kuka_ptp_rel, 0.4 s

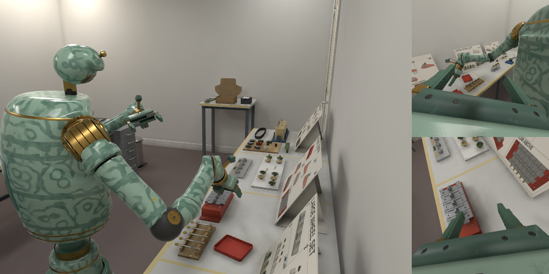R joints 36 37 -33 105 62 -77 -147, 571 -206 917, 60 30 -74, 44 -90 0, 75. L joints 32 50 -19 125 -69 70 -87, 361 107 1157, -10 -99 -7, -96 11 -25, 110. Torso joints 342. Base. Camera -69 -1096 1469, 49 82 -28, 86 -52 -1

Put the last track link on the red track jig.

R: PTP_REL {A1 -2.83, A2 1.71, A3 7.25, A4 -5.62, A5 -11.99, A6 4.43, A7 10.53}
L: PTP_REL {A1 0.08, A2 0.03, A3 0.05, A4 0.06, A5 0.03, A6 -0.02, A7 0.12}
